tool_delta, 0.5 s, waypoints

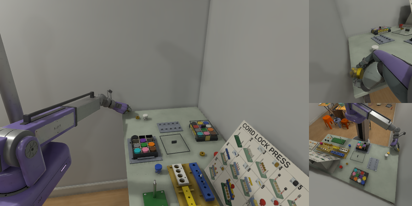R -190 704 1365, 27 68 68, 93 -1 -36, 28, tips 15 23 122, 25 66 123, 6 67 123, -8 28 66, -17 30 58. Base. Camera 1539, 1 43 90, 100 -1 0

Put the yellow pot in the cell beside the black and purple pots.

R499528469506486495485t503522493i498487497m499490497r500500497l500501499 B500500500
